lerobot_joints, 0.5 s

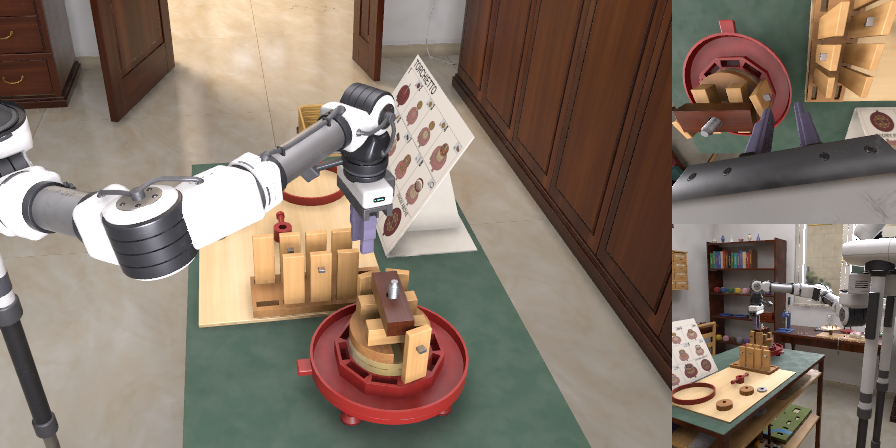R joints 46 101 -85 92 101 -95 30, 780 13 208, 1 -1 -100, -31 95 -1, 28. Torso joints 642. Base. Camera 679 -900 858, 5 83 -56, 100 -5 2
{"j1.pos": 45.6, "j2.pos": 101.1, "j3.pos": -84.6, "j4.pos": 92.5, "j5.pos": 100.6, "j6.pos": -94.8, "j7.pos": 29.9, "grip.pos": 25, "t1.pos": 641.6, "forward.pos": 0.0, "left.pos": 0.0, "turn_left.pos": 0.0}

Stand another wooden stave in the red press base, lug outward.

{"j1.pos": 36.2, "j2.pos": 98.5, "j3.pos": -89.1, "j4.pos": 90.5, "j5.pos": 98.3, "j6.pos": -90.5, "j7.pos": 47.5, "grip.pos": 25, "t1.pos": 642.2, "forward.pos": 0.0, "left.pos": 0.0, "turn_left.pos": 0.0}
